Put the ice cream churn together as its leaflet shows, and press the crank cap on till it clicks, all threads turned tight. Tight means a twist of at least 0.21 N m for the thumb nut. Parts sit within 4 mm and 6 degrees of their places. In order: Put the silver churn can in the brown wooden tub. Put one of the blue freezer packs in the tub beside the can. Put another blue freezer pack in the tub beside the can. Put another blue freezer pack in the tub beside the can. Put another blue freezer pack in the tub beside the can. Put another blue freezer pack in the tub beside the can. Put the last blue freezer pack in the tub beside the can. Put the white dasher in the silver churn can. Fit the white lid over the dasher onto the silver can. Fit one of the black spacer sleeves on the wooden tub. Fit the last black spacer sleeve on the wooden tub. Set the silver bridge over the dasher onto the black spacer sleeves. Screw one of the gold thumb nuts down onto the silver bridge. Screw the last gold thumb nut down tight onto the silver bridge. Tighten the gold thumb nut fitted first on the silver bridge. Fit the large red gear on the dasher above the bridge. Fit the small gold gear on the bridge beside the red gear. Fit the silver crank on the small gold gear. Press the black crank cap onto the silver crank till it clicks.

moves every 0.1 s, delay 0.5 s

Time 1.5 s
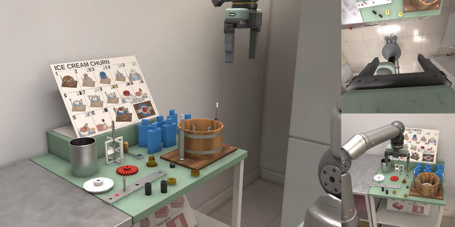C516 R548528475500600500566500576110e581472391

hold
B503500495
B510500483
B519500466
B527501451
B533502441
B536503435
B535505435
B532506439
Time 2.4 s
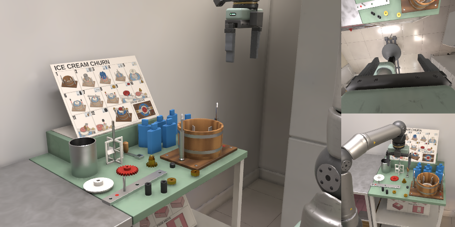C516 R549528478500600500568500573110e580472392

B527507447
B520506460
B511504476
hold
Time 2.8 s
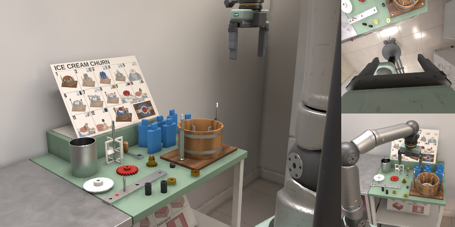C516 R556528493500600500581500559110e572472402

hold
hold
hold
hold
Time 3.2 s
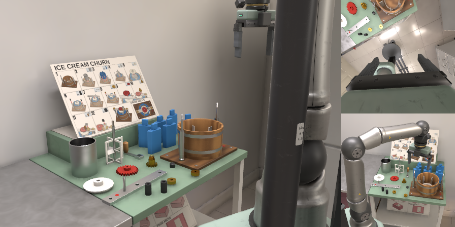C516 R563528503500600500589500546110e564472412

hold
hold
hold
R500497500e500497500
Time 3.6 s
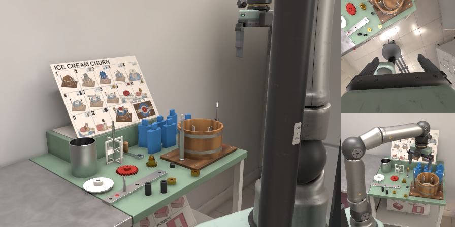C516 R563528502500600500589500546110e564472412

R500490500e500490500
R500482500e500483500
R500477500e500480500
R500476500e500480500
R500478500e500480500
R500484500e500480500
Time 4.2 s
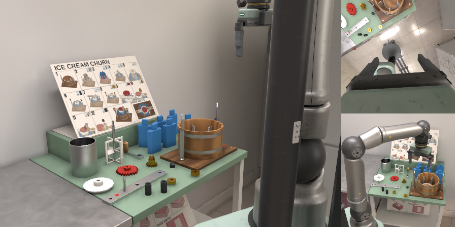C516 R563527503500600500589500546110e564472412

Re500486500
hold
hold
hold
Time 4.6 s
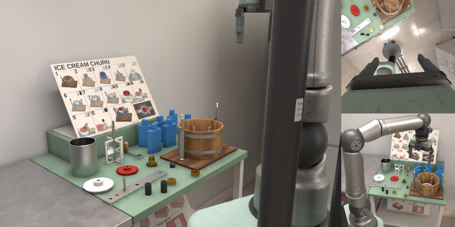C516 R563516502500600500589500546110e564463412

R500499500
R499500500
R490503502500498500500
R478508504500496500500
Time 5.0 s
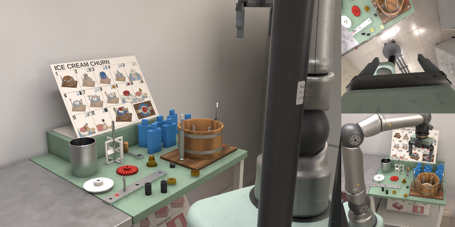C516 R563514502500600500589500546110e564458412

R466514507500494500500
R456517510500493500500
R452518511500492500500
R451519510500491500500
R451519510500491500500
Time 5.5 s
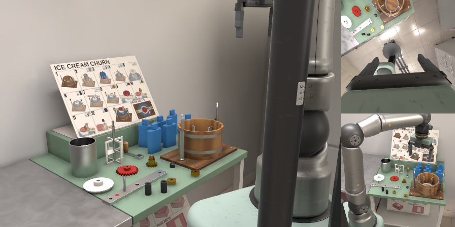C516 R560515503500600500588500548110e563458413

R451519510500492501500
R451520511501492501500
R452519511501491500500
R452519510500491500500
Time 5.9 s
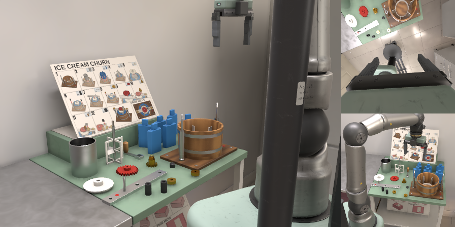C516 R541522507500600500582500558110e560458420

R453519510500492501500
R462515508500494501500
R473510505500495500500
R487505503
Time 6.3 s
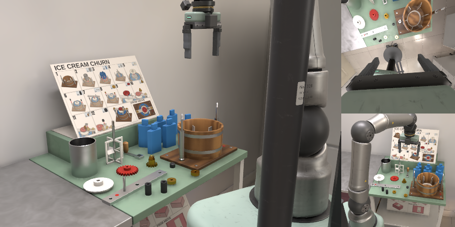C516 R522530510500600500574500567110e556460428

R496502501
R500500500
hold
hold
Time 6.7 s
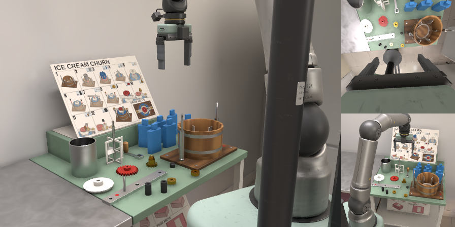C516 R502538514500600500566500575110e549464439

hold
hold
R501500500
hold
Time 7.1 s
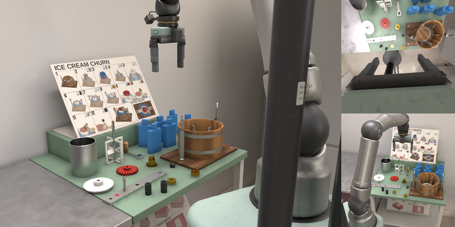C516 R498539515500600500564500577110e548465441

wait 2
R491495501
R480491501
R466497501
R455506501
R451513501
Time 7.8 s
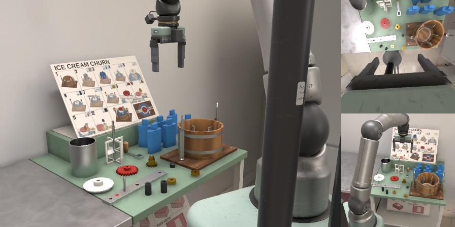C516 R498539515500600500564500577110e548465441

R451517501
R453520501
R454523501
R455525501501501501500
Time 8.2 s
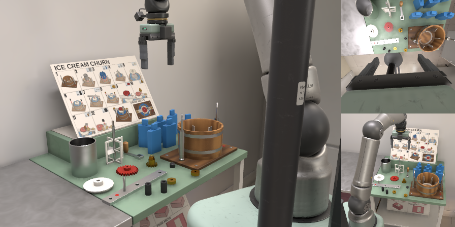C516 R487538515500600500564500577110e544467444

R456527501
R458529501
R459531502
R462534502
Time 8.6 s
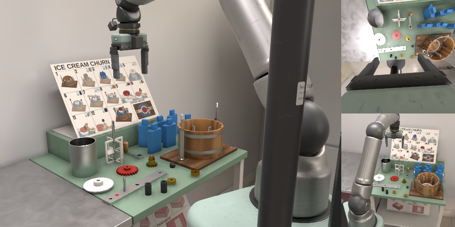C516 R466546515501600499564500577110e532475452

R465537501
R468540501
R471542501500501500500
R477544501
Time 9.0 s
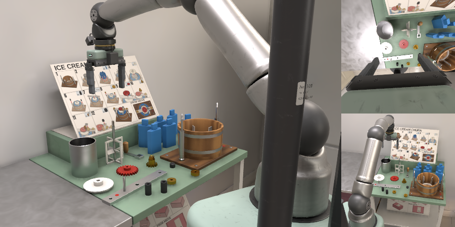C516 R446558515500600500565500576110e518486458

R483545501
R491536500
R496525500
R500513500
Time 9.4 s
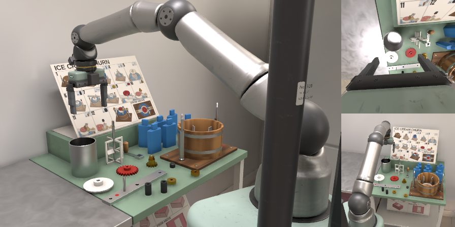C516 R431575515500600500565500576110e505501462

hold
hold
hold
R499508501
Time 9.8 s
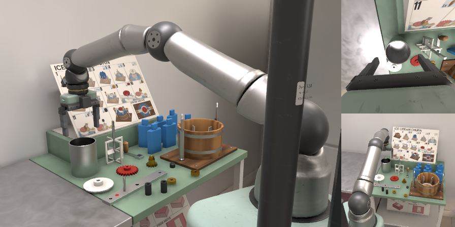C516 R425593515501600500566500575110e497515465

R499517501
R499523500
R500524500
R500520500
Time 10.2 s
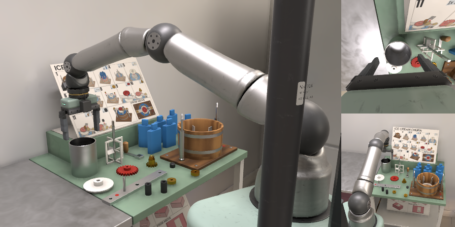C516 R425594515500600500566500576110e497515465

R501514500
R501507500
hold
hold
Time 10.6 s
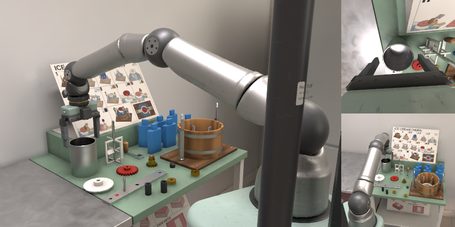C516 R424603515500600500566500576110e496520466

R500499500500500500466
hold
hold
hold
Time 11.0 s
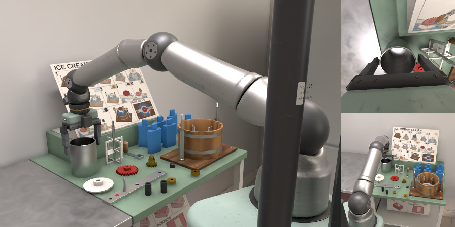C516 R425607515500600500566500576110e496521466

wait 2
R499488500
R500473500
R502458499
R506450499
R512446499
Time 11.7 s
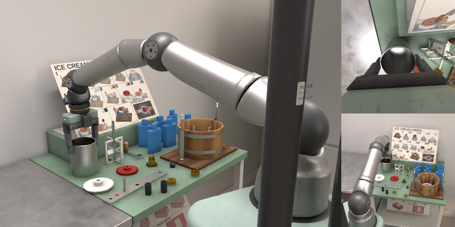C516 R425607515500600500566500576090e496521466

R519448499
R526452499
R532456500
R538461503
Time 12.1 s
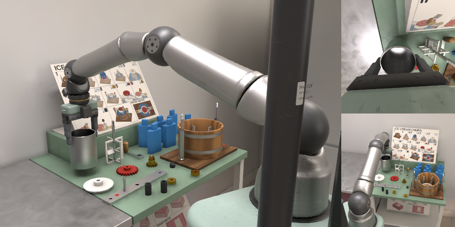C516 R425594515500600500566500576090e498513464

R543466505500500500500
R546471507
R548475508
R549480510
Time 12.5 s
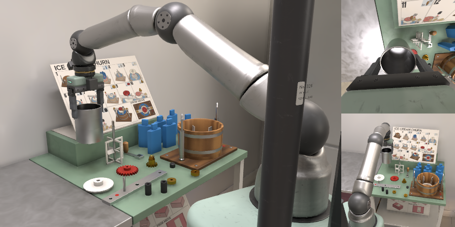C516 R433574515500600500566500576090e505501462

R551483513
R552487515
R552491517e529488499
R551494518
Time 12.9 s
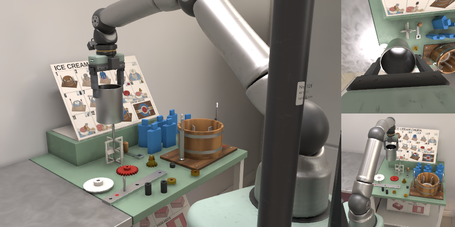C516 R452559517500600500565500576090e519486459

R551496520
R550499522
R549502524
R548506526
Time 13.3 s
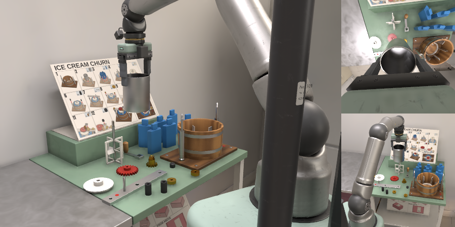C516 R477551524500600500565500576090e536476456

R546510527
R543516529
R539522529
R531531527
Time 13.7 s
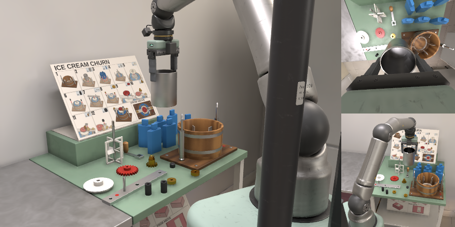C516 R499550534500600500565500576090e545474458

R523536523
R513534514
R505526506
R501513502
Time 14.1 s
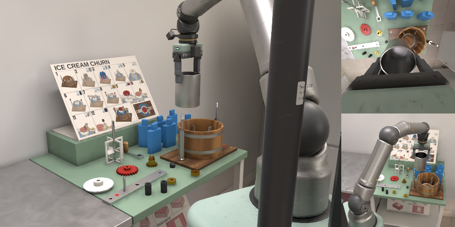C516 R519556547500600500565500576090e551479466

hold
R500499499
hold
R500501500
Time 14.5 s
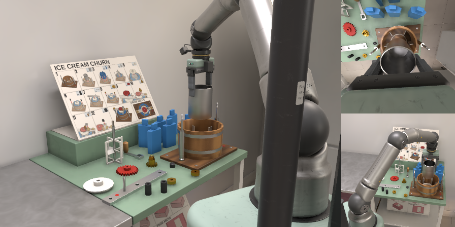C516 R527570555500600500565500576090e552484473

R500509500
R500519499
R500529499
R500535500
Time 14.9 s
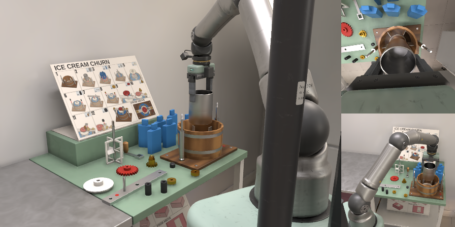C516 R527574556500600500565500576090e552485474

R500537500
R500533500
R500523499
R500514499
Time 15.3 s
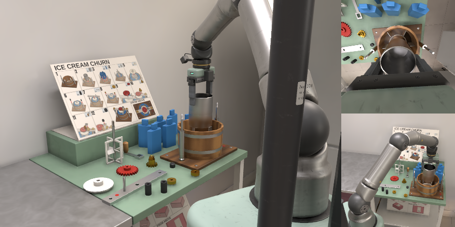C516 R527578556500600500566500576090e552486475

R500508500
R500508500
R500507500
R500506500
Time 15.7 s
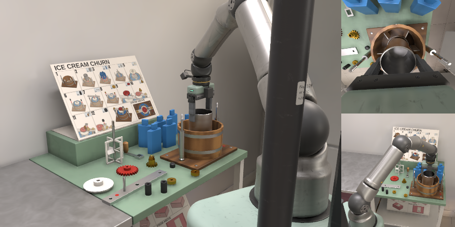C516 R527595556500600500566500576090e551493480

hold
hold
hold
R500500500500500500510
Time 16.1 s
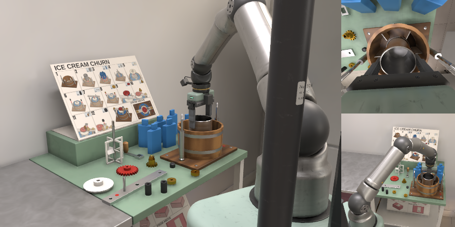C516 R527600556500600500566500576090e550494482

R500500500500500500508
hold
hold
hold
hold
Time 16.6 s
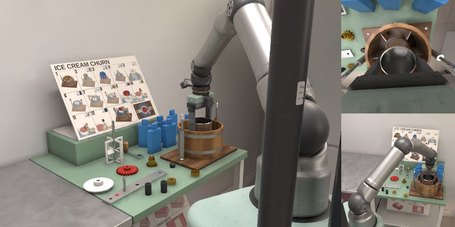C516 R527601556500600500565500576090e550495482

R500494499
R500482499
R494472501500506500500
R483468503500517500500
R473472505500527500488
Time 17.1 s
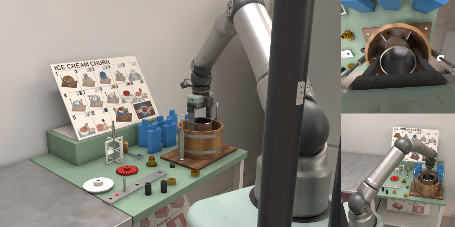C516 R527601556500600500565500576098e550495482

R469482505500534500500
R469491506500537500477
R469495505500537500500
R470497505500538500484
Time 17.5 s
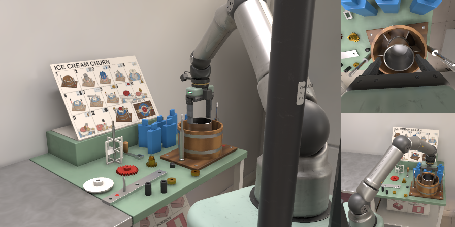C516 R524590556500600500574500567098e548491479

R470500505500538500500
R469502506500538501482
R468503505500537501500
R466506506500536500494
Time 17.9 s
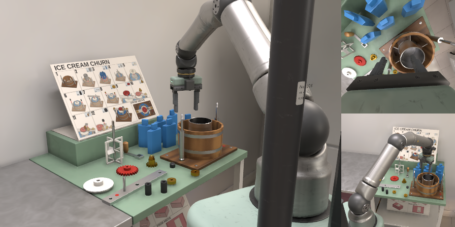C516 R512585558500600500597500525070e540493478

R462510507500535500500
R468515505500526500500
R481519503500512500500
R492516502
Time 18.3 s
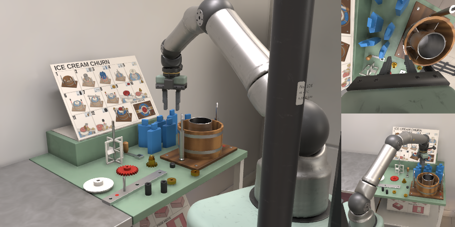C516 R496585560500600500592500461036e527501479

hold
hold
hold
hold
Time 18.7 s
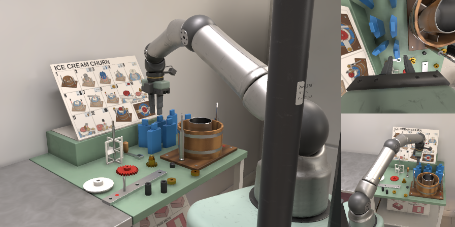C516 R484590562500600500572500431030e520510481

R500512500
R501523500
R501525500500501500500
R500519500
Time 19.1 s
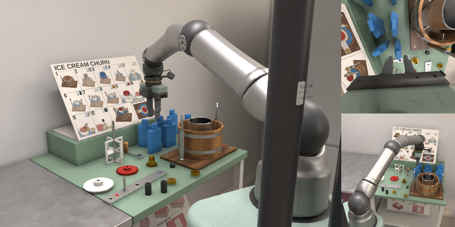C516 R483593562500600500571500430030e518514482

R500511500
hold
hold
R500499500500500500470
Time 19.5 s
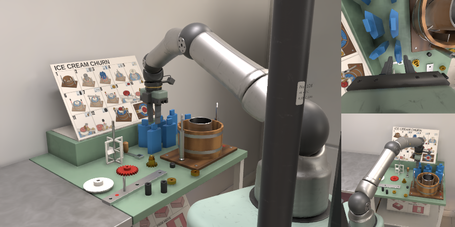C516 R483600562500600500571500430030e518515483

hold
hold
hold
hold
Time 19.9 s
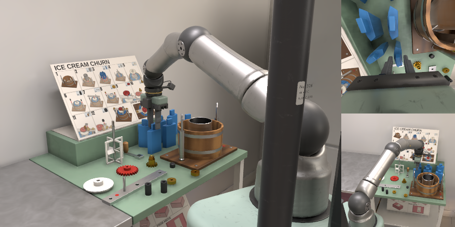C516 R483604562500600500571500429030e518518483

hold
R500488500
R501475500500498500500
R503462498501492500500
R506456496500485500500
R511458493500475500500
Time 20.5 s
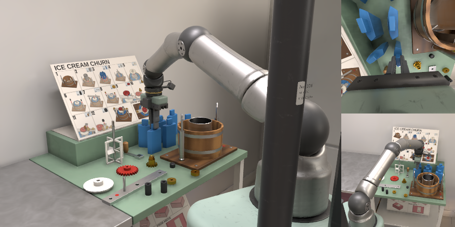C516 R483603562500600500571500430011e518517483

R517465491500467500500
R519472489500464500500
R519477489500463500500
R519481489499463499500
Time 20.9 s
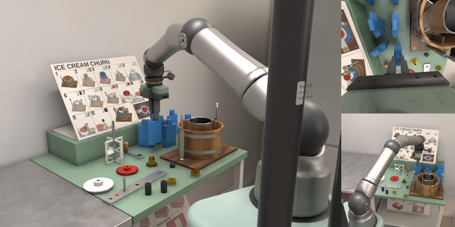C516 R484591562500600500577501436011e519512481

R520482489499463499500
R520484489500462500500
R521485488500462500500
R522487488500463500500
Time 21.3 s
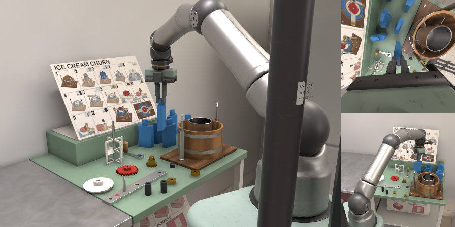C516 R491577558499600501598501481011e526499477

R523488487500463500500
R525488486500462500500
R527489484500463500500
R530493482499464499500
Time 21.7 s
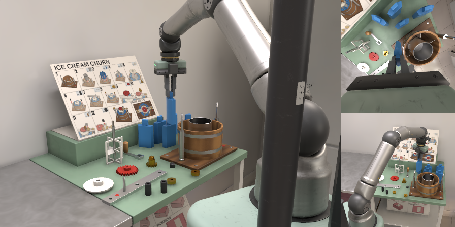C516 R500569553500600500592500538011e534490473

R532497482500467499500
R526505486500479500500
R517511490500491500500
R507509495499497500500
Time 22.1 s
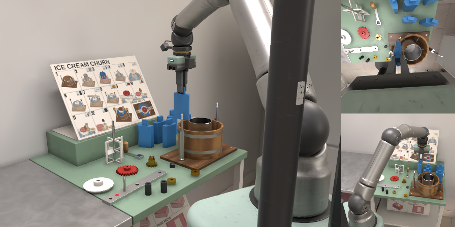C516 R511564547499600501557500582011e544481468

R502502499
hold
hold
hold
